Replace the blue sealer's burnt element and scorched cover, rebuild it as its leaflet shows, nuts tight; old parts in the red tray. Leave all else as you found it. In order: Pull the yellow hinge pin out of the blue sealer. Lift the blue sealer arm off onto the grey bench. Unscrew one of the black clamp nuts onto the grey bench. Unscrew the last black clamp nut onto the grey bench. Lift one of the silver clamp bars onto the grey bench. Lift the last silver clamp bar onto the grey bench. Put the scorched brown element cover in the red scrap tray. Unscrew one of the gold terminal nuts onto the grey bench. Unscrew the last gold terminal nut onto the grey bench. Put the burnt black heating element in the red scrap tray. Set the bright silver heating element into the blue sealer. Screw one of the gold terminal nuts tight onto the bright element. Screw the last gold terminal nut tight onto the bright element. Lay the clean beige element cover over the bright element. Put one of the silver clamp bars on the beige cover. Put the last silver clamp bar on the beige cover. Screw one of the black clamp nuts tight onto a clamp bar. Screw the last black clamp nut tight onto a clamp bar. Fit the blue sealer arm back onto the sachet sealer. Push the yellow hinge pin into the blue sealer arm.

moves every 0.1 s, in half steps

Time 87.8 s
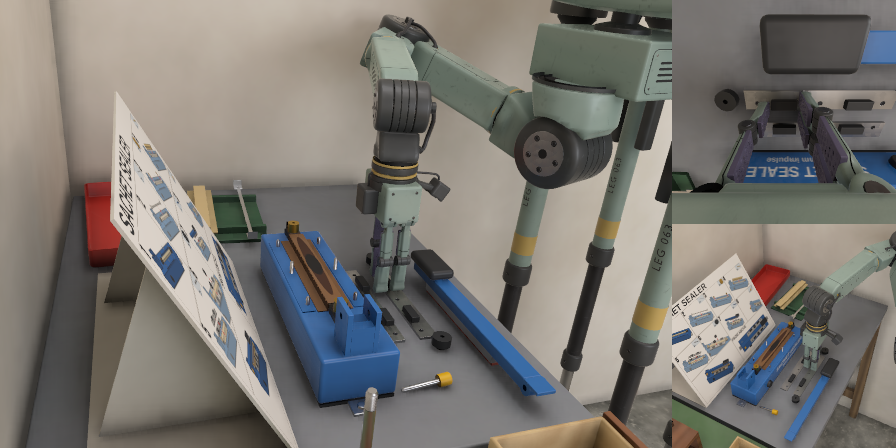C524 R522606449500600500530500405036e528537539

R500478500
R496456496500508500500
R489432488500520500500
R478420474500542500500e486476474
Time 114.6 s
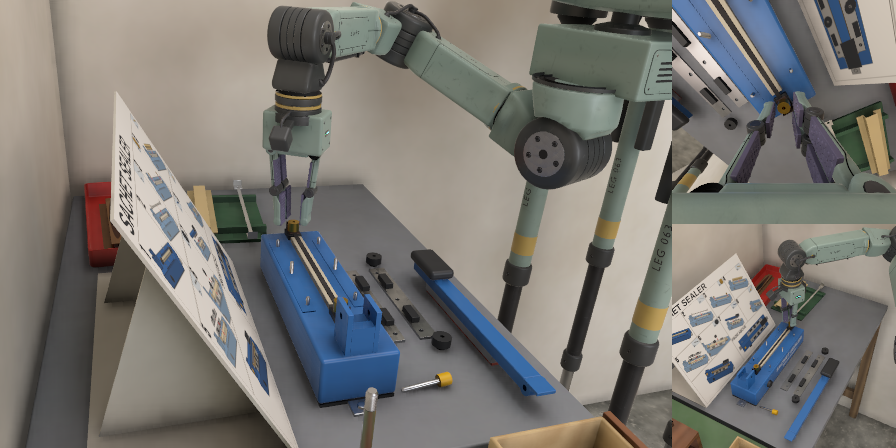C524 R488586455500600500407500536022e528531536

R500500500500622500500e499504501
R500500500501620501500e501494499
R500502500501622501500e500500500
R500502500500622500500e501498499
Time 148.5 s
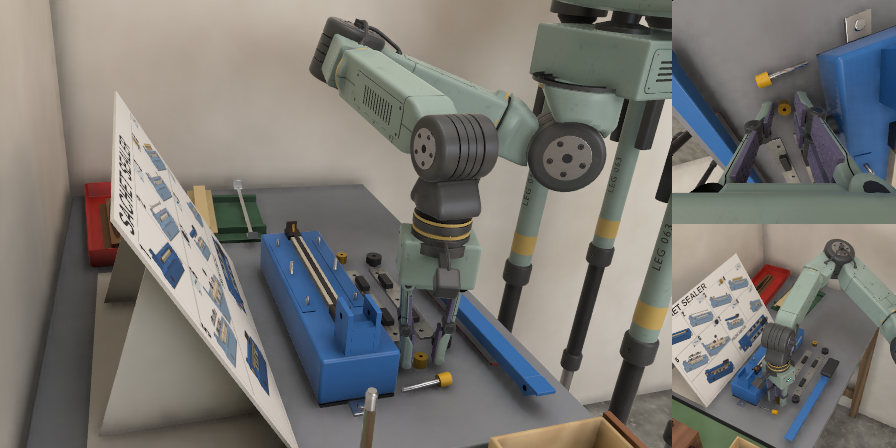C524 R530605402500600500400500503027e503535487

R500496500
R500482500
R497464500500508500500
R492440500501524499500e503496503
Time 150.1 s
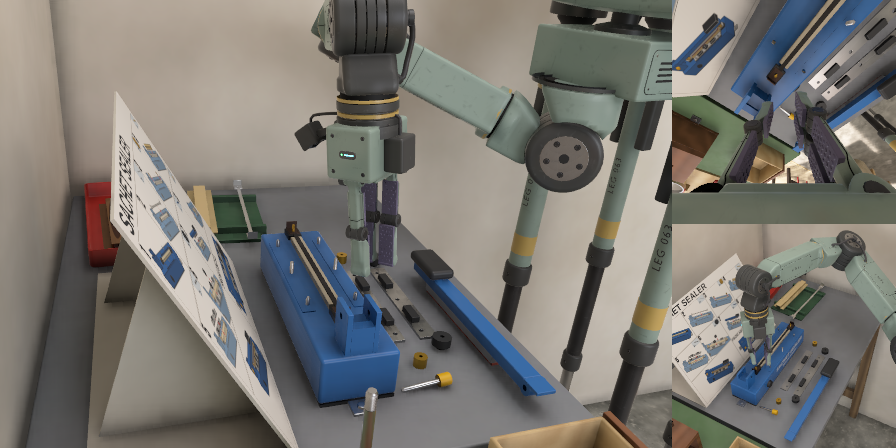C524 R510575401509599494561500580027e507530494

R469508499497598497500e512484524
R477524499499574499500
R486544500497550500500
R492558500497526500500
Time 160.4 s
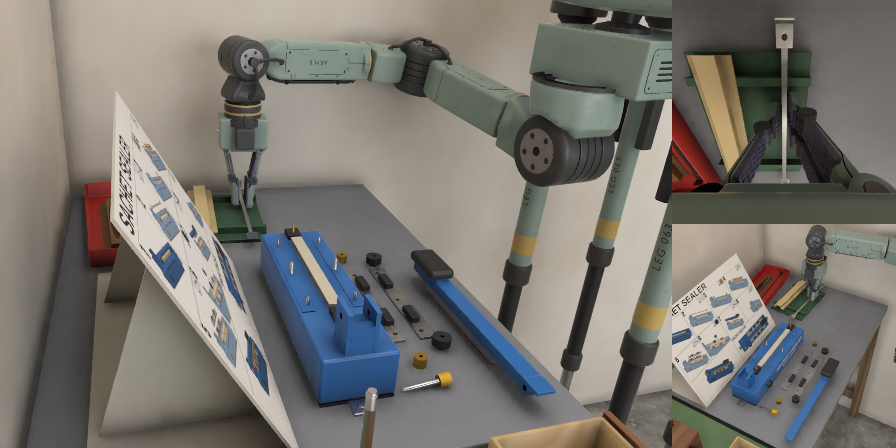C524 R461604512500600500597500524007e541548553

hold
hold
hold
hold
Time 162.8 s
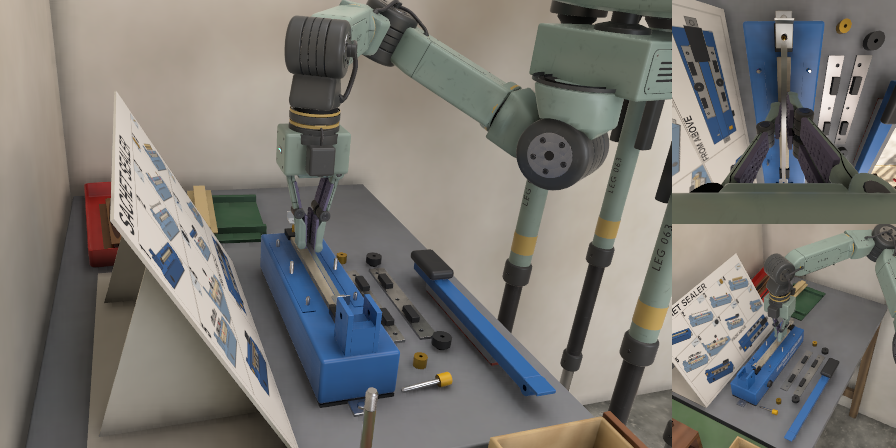C524 R493587437500600500595500530005e519529524

R500504500500498500500
hold
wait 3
R500502500
R500504500
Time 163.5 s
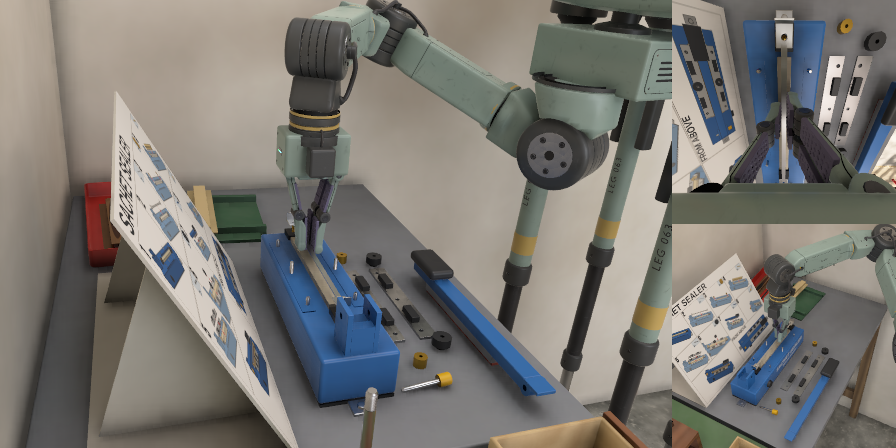C524 R493588437500600500595500530005e519529524

R500508500
R500512500
R501512499
R501508499
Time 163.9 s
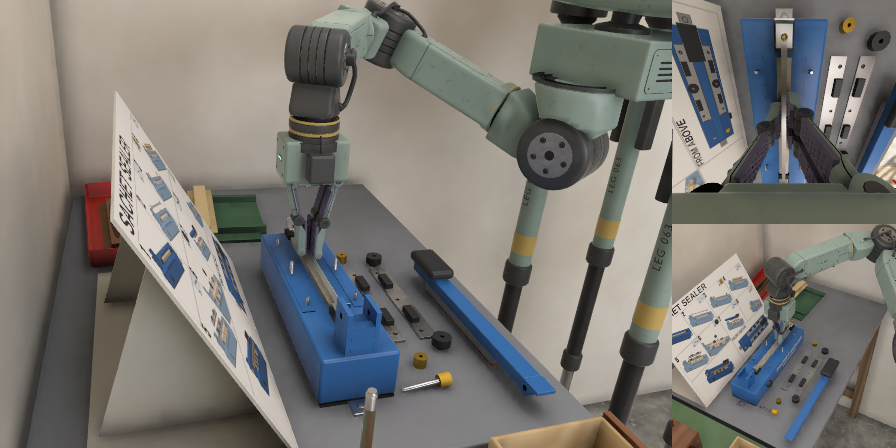C524 R494590437500600500595500530005e519530524

R500504500
hold
hold
R500500500500500500517
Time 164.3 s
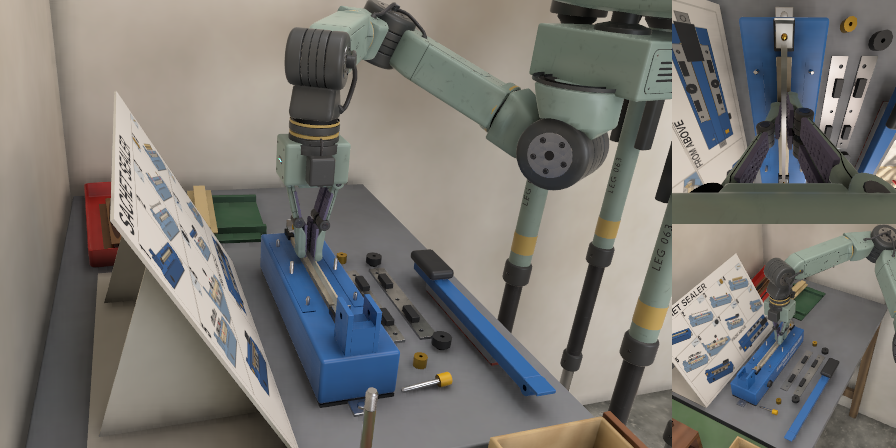C524 R494591437500600500595500531005e518530524

hold
hold
hold
hold
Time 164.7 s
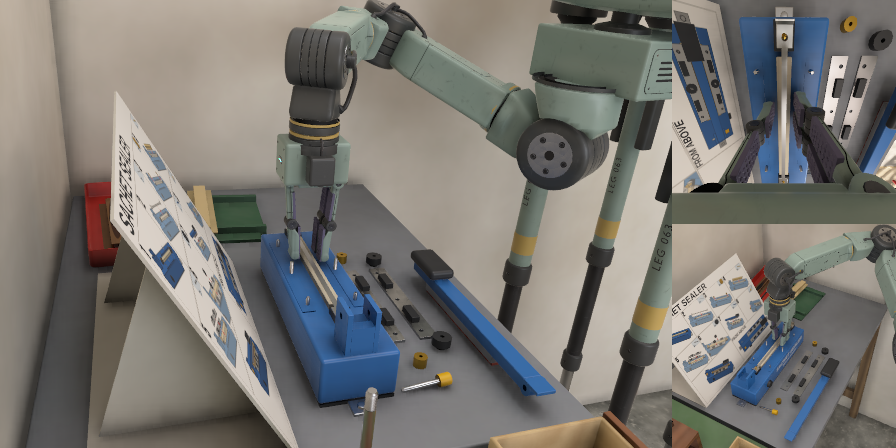C524 R494591437500600500595500531023e519530524

hold
R500498500
R500488500500498500500
R503476497500494500500
R510464490500480500500
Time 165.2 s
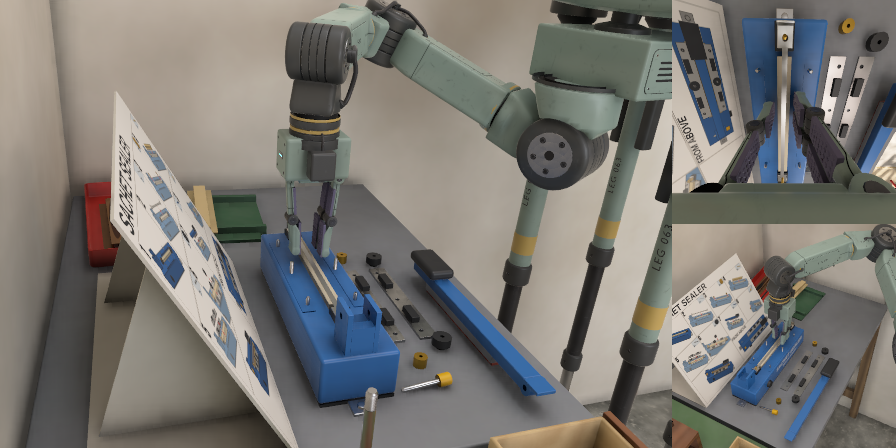C524 R494588437500600500595500532023e519529524

R519460482500460500500
R529472470500432500500
R541488459500408500500e470526468
R549498453500394500500e464536462
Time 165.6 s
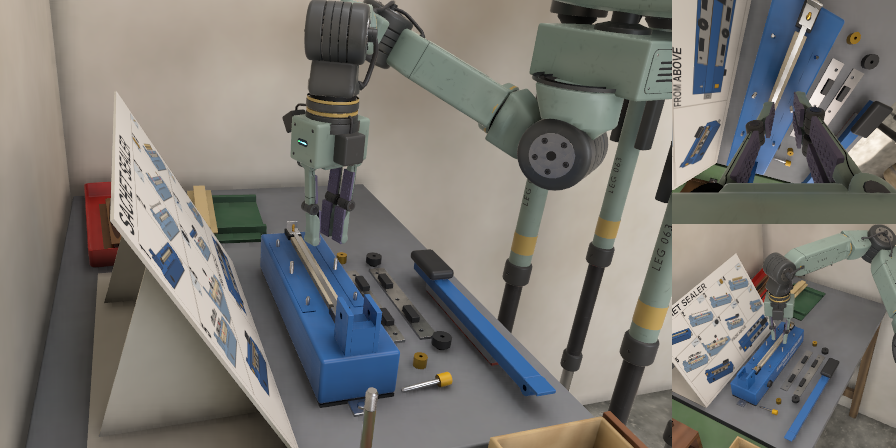C524 R499582432499600500576501565023e515531519

R552500450500388500500e463536455
R552500450501386499500
R552500450501386499500
R554502449499382499500e474518444
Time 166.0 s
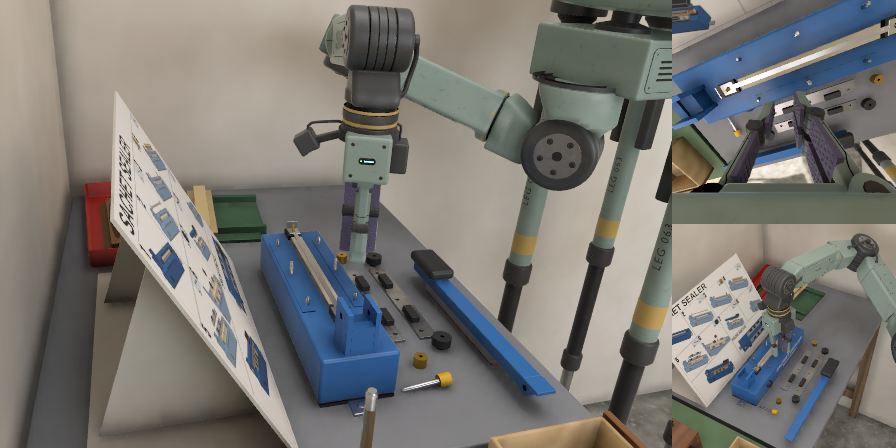C524 R511582420500600500493500600023e508537509

R554502449499382499500e483500444
R554506449499384499500
R552514450500386500500e479518437
R549538453500392500500e484510443
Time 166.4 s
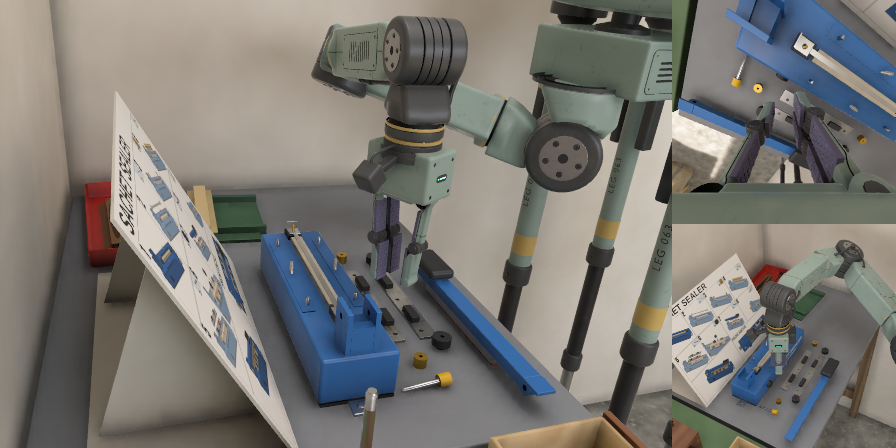C524 R522584409500600500419500559023e503540496

R543560459500406500500e486522450
R532570470499428499500e487536463
R522570479499450499500e488542476
R510546490499476499500
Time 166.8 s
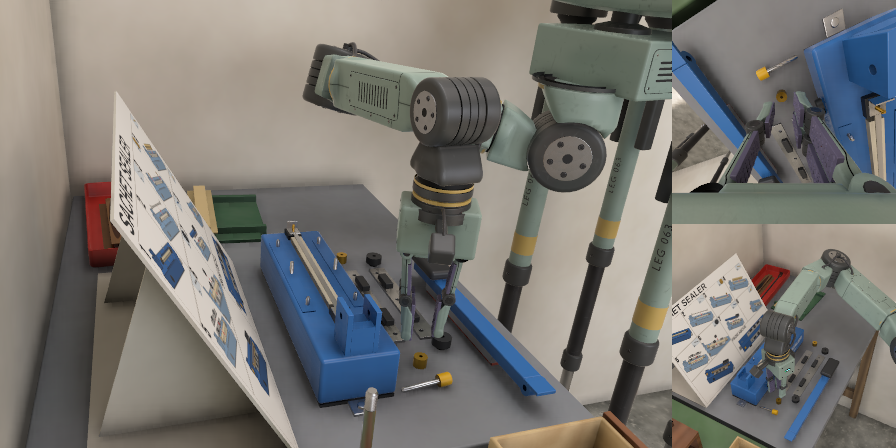C524 R529596402500600501401500510023e501546487

R503524497
hold
R500502500499500501500
hold
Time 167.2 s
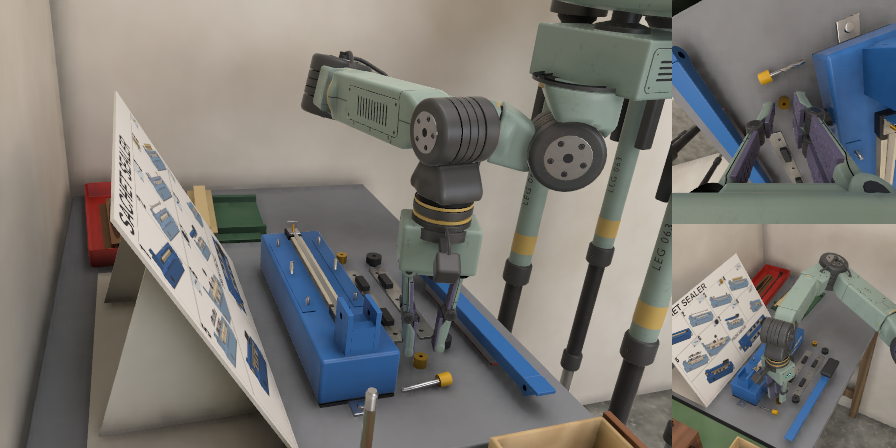C524 R530601401500600500400500504023e500547486

R500500500
hold
hold
R500512500
R500524500
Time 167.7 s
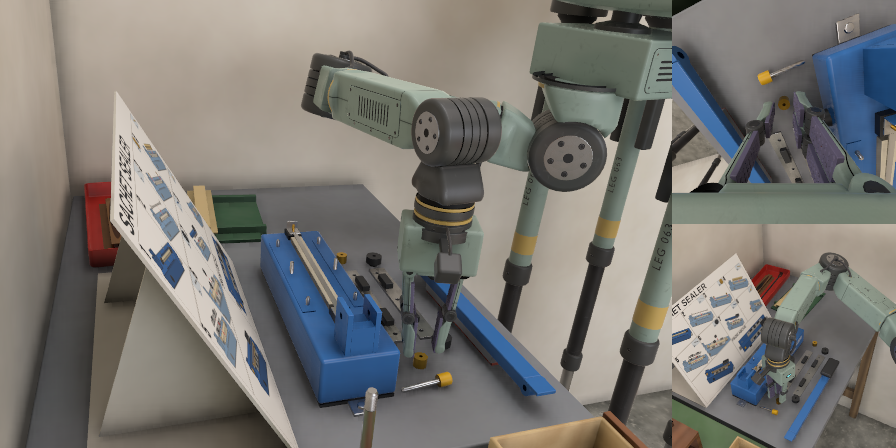C524 R530602401500600500400500504023e500548487

R499524501
R499514501
R500506500
hold
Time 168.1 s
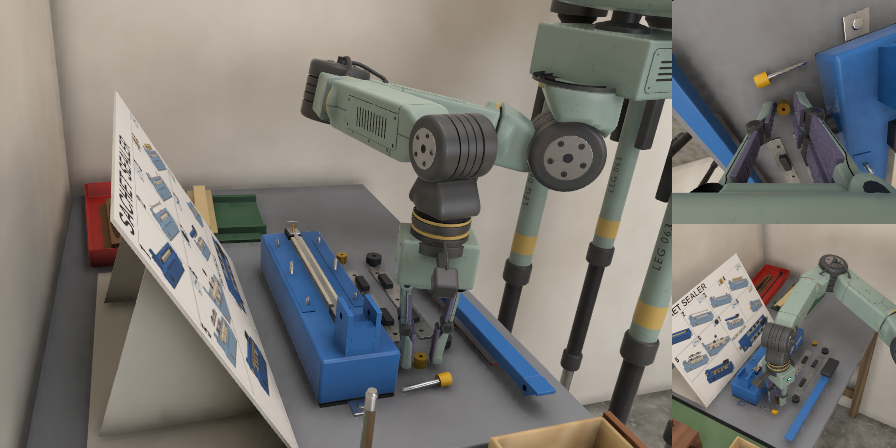C524 R530605402500600500400500504023e500549487

hold
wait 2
R500500500501500499489
hold
R500502500500500500500
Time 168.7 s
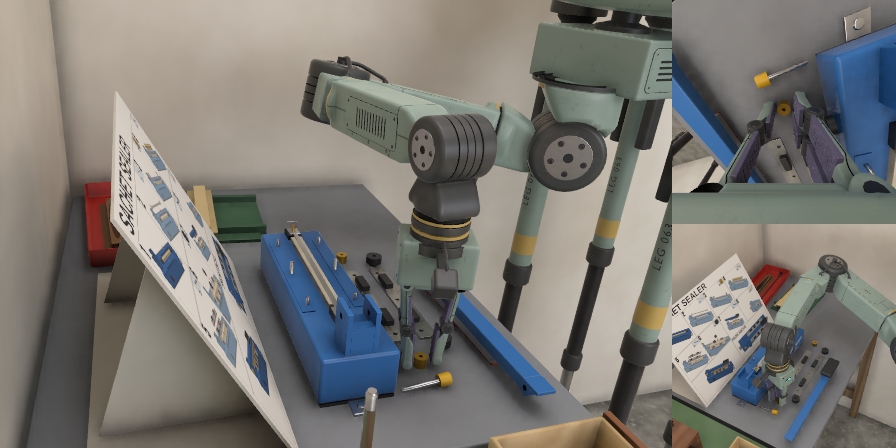C524 R530605402500600500400500504019e500549486

hold
hold
hold
R500492500500498500496
R499478501500494500500
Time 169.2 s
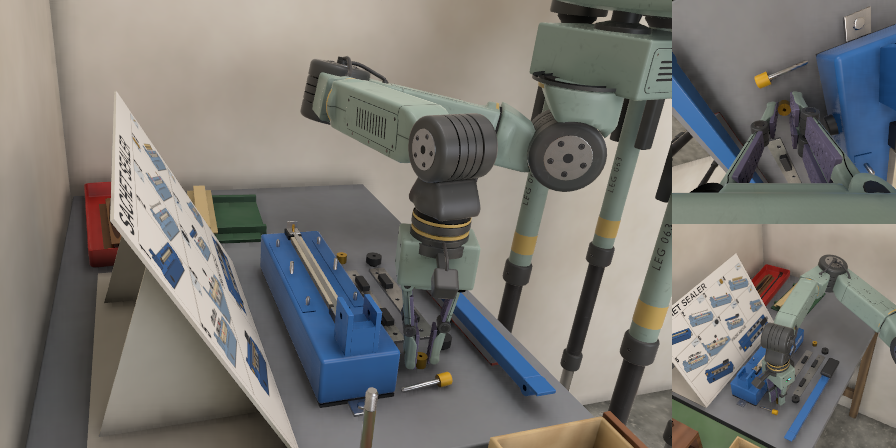C524 R530605402500600500400500503015e500549487

R494456500500480500500
R486432500500460500500
R479416501500434500500e507468502
R473412501500412500500e511454503
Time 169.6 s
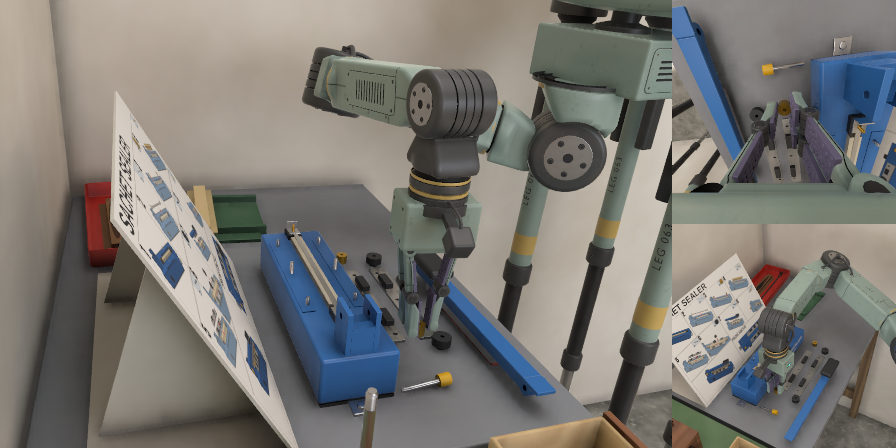C524 R527592402500600500403500475014e501545487

R469416499500396500500e515442505
R466430499500390500500e508466500
R466452499500390500500e503490497
R466476499500388500500e501498499
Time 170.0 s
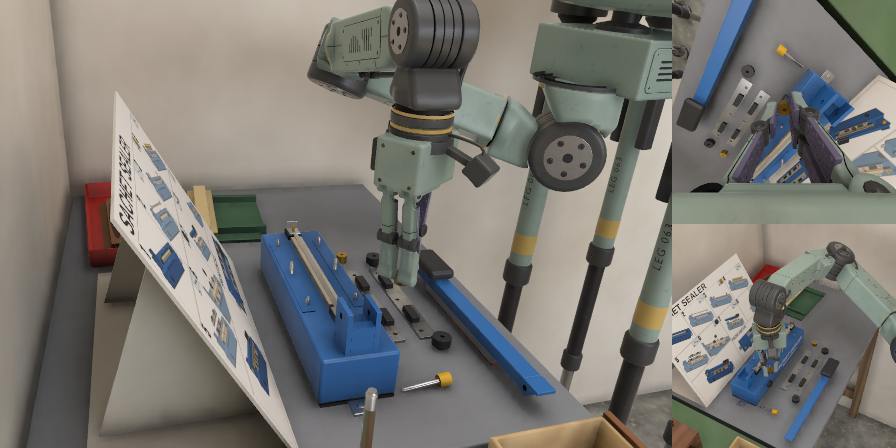C524 R521578402500600500441500419014e503537488

R465492501500386500500e503492503
R465498501500386500500e500500503
R466500499500386500500e503494506
R467502501500388500500e503494503
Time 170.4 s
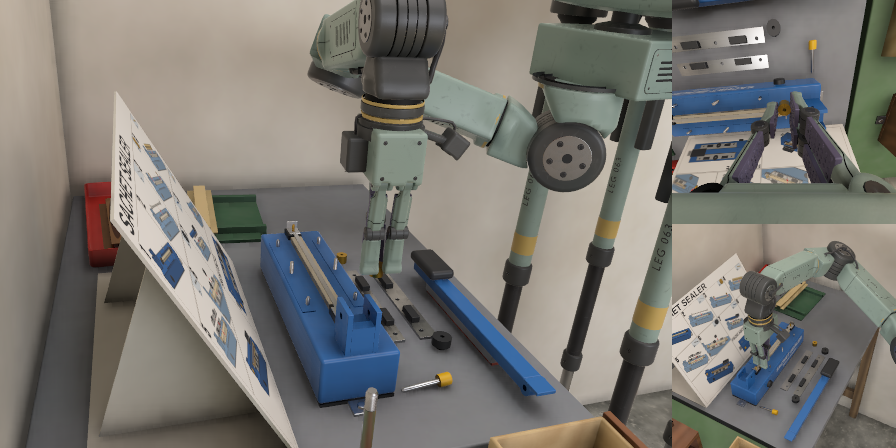C524 R513576402501600500531500405014e503537489

R467500501499388501500e503492506
R467502501499396501500e497508503
R473510501499412501500e497512503
R480528500500436500500e501500504
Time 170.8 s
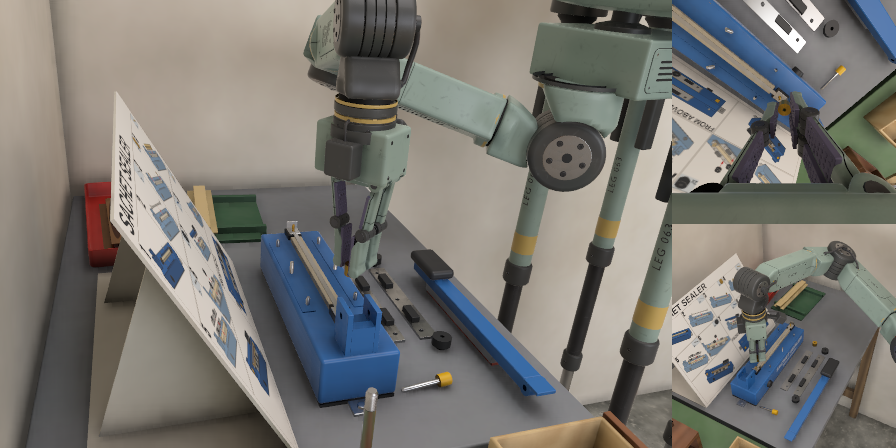C524 R506576402500600500587500451014e503538489

R489540500500460500500e500504506
R496542501500482500500
R499534501
R500516500
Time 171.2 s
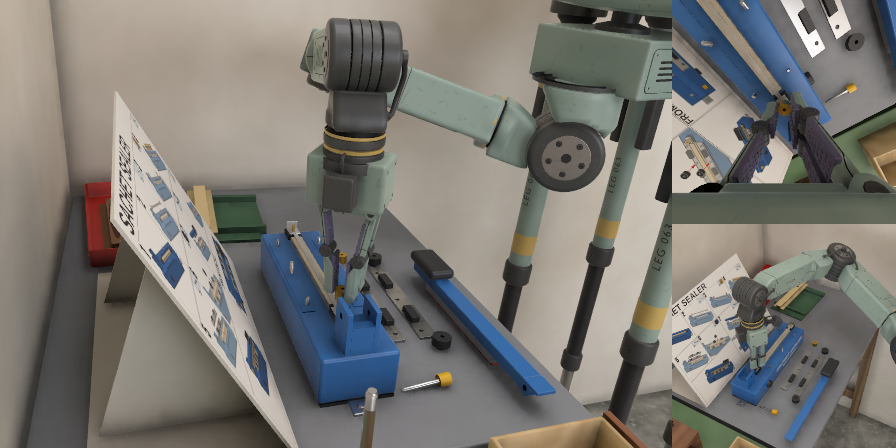C524 R505585402500600501595500469014e502540490

hold
hold
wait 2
R500502500
R500504500
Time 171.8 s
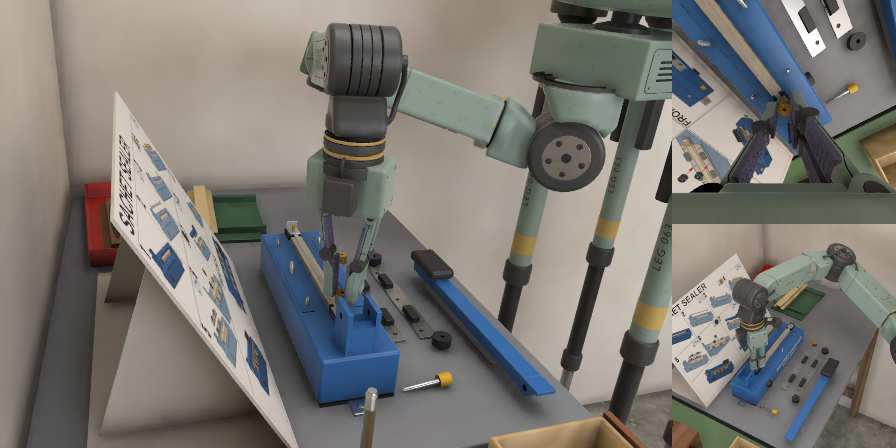C524 R505585402500600500595500468014e502540491

R500508500
R500510500
R500510500
R500506500
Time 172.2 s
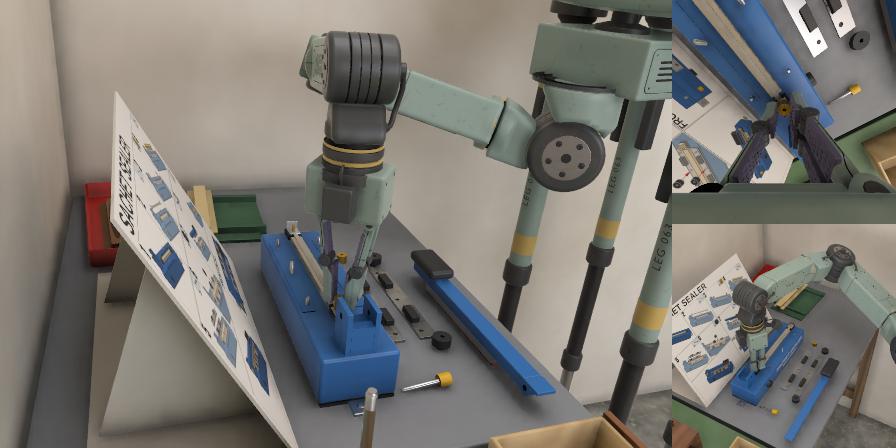C524 R505587402500600501595500468014e502541491

R500504500
hold
hold
R500502500500550500500
R500502500500600500500
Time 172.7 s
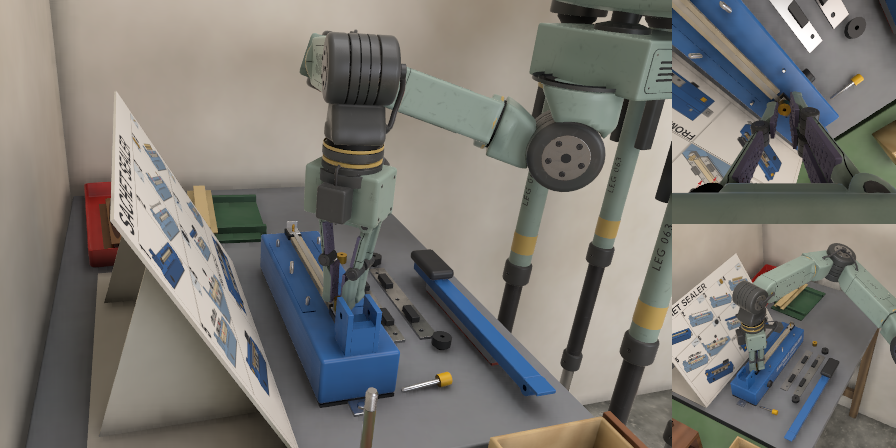C524 R505587402500600500590500456014e502540491

R500500500500618500500
R500500500500622500500
R500500500501620501500
R500500500501620501500e510474502
